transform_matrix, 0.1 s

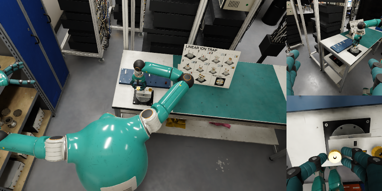R 394 -293 120, 0 -1 -100, -42 -91 0, 26, tips 0 -22 146, 12 21 146, -12 21 146. L 419 318 450, 35 -87 -34, -92 -38 2, 126, tips 0 75 145, 12 -74 147, -12 -74 147. Base. Camera -393 -2 1272, 51 -22 -83, -32 -95 5
right matrix: 0.906 -0.424 0.003 0.394 -0.424 -0.906 -0.006 -0.293 0.006 0.004 -1.000 0.120; gripper: 0.026; thumb: 0.000 -0.022 0.146; index: 0.012 0.021 0.146; middle: -0.012 0.021 0.146
left matrix: 0.148 -0.924 0.353 0.419 -0.307 -0.382 -0.872 0.318 0.940 0.021 -0.340 0.450; gripper: 0.126; thumb: 0.000 0.075 0.145; index: 0.012 -0.074 0.147; middle: -0.012 -0.074 0.147
base: 0.000 0.000 0.000

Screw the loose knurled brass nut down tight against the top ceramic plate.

right matrix: 0.905 -0.426 0.004 0.394 -0.426 -0.905 -0.006 -0.293 0.006 0.004 -1.000 0.120; gripper: 0.017; thumb: 0.000 -0.017 0.146; index: 0.012 0.017 0.146; middle: -0.012 0.017 0.146
